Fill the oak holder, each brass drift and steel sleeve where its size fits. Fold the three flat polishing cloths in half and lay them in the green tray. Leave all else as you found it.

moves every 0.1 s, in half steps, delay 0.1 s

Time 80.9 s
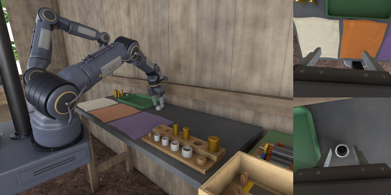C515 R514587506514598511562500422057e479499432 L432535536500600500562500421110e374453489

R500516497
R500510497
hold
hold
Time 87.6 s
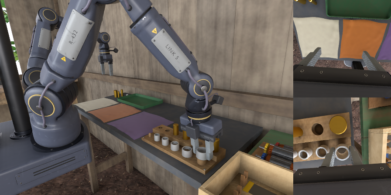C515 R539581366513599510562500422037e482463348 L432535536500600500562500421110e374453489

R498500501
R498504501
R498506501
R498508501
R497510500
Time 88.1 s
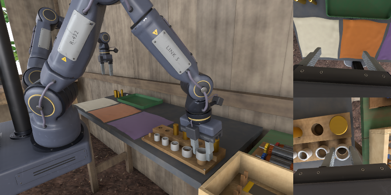C515 R539582366513599510562500422037e483464348 L432535536500600500562500421110e374453489

R497512500
R499512498
R499510498
R499508498
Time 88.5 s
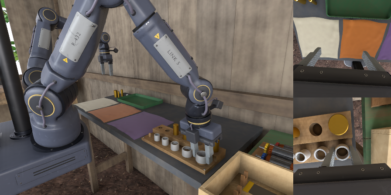C515 R539585366513599510562500422037e485465348 L432535536500600500562500421110e374453489

R497506500
R497504500
R497502500
hold
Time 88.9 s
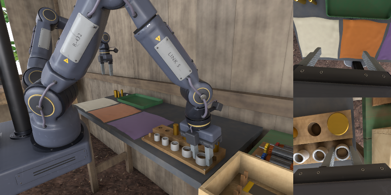C515 R539586366514598511562500422037e485466348 L432535536500600500562500421110e374453489

hold
R500502500500500500510
hold
hold
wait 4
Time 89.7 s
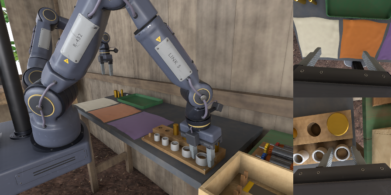C515 R540587366514599511562500422047e486466348 L432535536500600500562500421110e374453489

R497496500
hold
hold
hold
R499482498 L499506514503500497494
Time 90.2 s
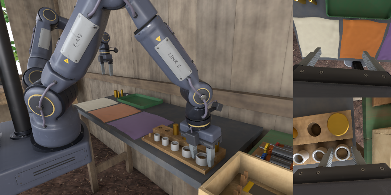C515 R539587366514599510562500422047e485466348 L432535536500600500562500421110e374453489

R499464498 L502516530503500495483
R497444500 L503526550506500492500
R498428501 L504534561508500488474
R499418498 L505538571510500487500
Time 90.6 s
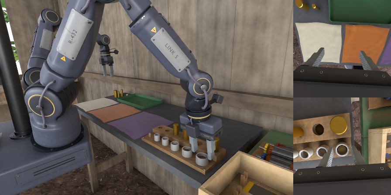C515 R539576366514599510562500422047e479461348 L433540545505600504562500421080e376456493

R501412494500500503500 L506542579510500487487
R506416479498500504500 L505542581511500485500
R515424464495500507500 L506542579511500485487
R522436445494500508500 L507540577513500487500
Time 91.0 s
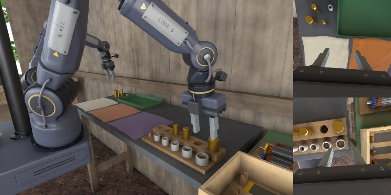C515 R541559362511599509562500422047e471456347 L434549562515598511562499421054e378461500

R527446433494500508500 L509540579513500487487
R529454426494500508500 L509540579511500485500
R531456427495500507500e518516487 L506542576510500487494
R532456426494502508500e523520486 L508552572509500489500
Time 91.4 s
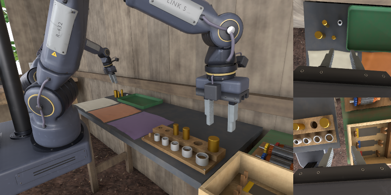C515 R547549348506600505562500422047e473458346 L436558578524595518562500421036e380470509

R531458427494502508500 L509560560506500492500
R526464437495500507500 L511558541
R520470449495500504500 L508550525
R513480466497500503500 L506534510
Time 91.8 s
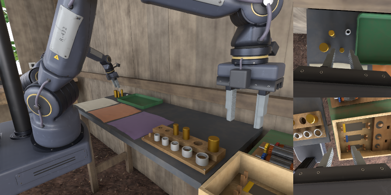C515 R554541335501600501562500421047e478462344 L438571588527594520562500421036e383480517

R509486477 L504526505
R503494487498500501500
hold
L497498500
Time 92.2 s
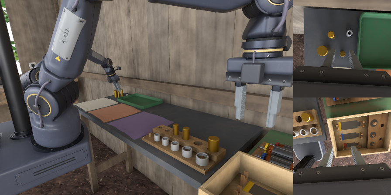C515 R555540333500600500562500421047e479463344 L439573588527594521562500421036e384482518

R497498500
hold
hold
L497498497
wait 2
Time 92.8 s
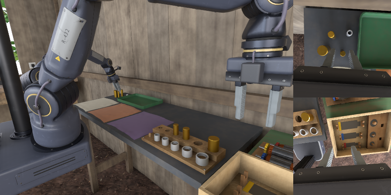C515 R555540333500600500562500421047e479463344 L439573588527594521562500421036e384482518

hold
L499504498
L499512498
L499522498
L499528498
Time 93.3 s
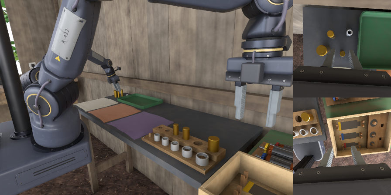C515 R555540333500600500562500421047e479463344 L439576588527594521562500421036e385483518

L497528497
L497524497
L499516498
L499512498
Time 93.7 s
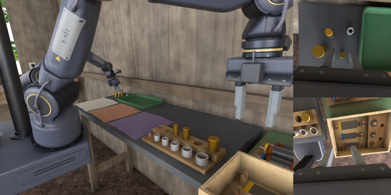C515 R555540333500600500562500421047e479463344 L439581588527594521562500421036e385486520

hold
L499500498
hold
hold
L499498498502500499495
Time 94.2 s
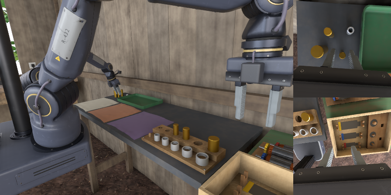C515 R555540333500600500562500421047e479463344 L439582588527594521562500421036e385486520

hold
L497500500500500500500
hold
L500500500500500500495
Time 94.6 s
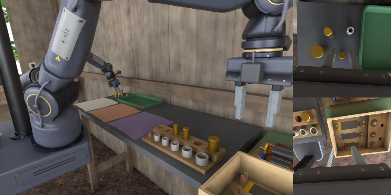C515 R555540333500600500562500421047e479463344 L439582588527594521562500421028e385486520

L499498498500500500495
L499498498500500500495
L497498500500500500495
L499498498500500500495
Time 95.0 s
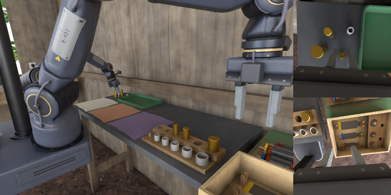C515 R555540333500600500562500421047e479463344 L439582588527594521562500421021e385486520

L499498498500500500495
L499498498500500500495
L498498501500500500495
hold
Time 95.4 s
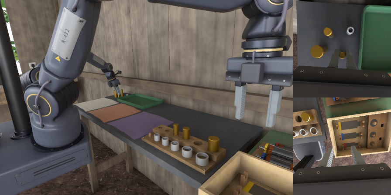C515 R555540333500600500562500421047e479463344 L439582588527594521562500421015e385486520

hold
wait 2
L499484498
L499466498
L499444498
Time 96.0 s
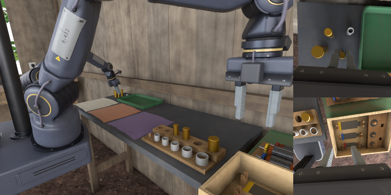C515 R555540333500600500562500421047e479463344 L439579588527594521562500421015e385484519

L499434496
L506432482
L513440466
L521464444
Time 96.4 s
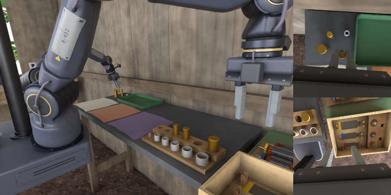C515 R555540333500600500562500421047e479463344 L441566584527594521562500421015e384477514

L528486430
L533498421
L533498421
L531498422
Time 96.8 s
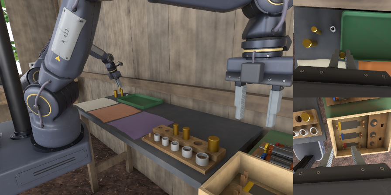C515 R555540333500600500562500421047e479463344 L447564569527594521562500421015e386469507

L531498425
L531498422
L531498422
L531498422
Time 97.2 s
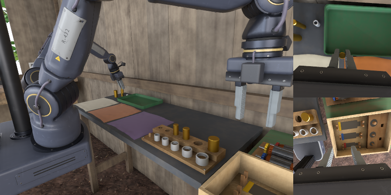C515 R555540333500600500562500421047e479463344 L454564554527594521562500421015e389464500

L533500421
L530498423
L531498425
L531498425
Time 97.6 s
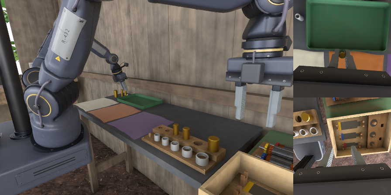C515 R555540333500600500562500421047e479463344 L461564538527594521562500421015e393460493

L531498422
L530498423
L530498423
L531498425
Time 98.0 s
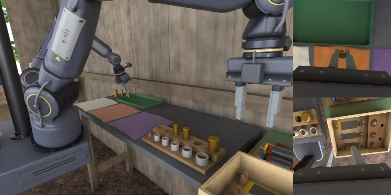C515 R555540333500600500562500421047e479463344 L469564520527594521562500421015e399457485

L531498422
L531498422
L530498423
L531500425
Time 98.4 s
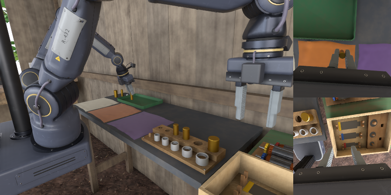C515 R555540333500600500562500421047e479463344 L476564504526594521562500421015e404456476

L531500425
L531498425
L530498423
L528498424
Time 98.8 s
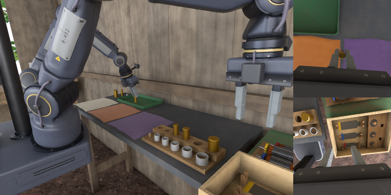C515 R555540333500600500562500421047e479463344 L482564490526594521562500421015e410456467

L530498423
L531496425
L531496422
L531498422
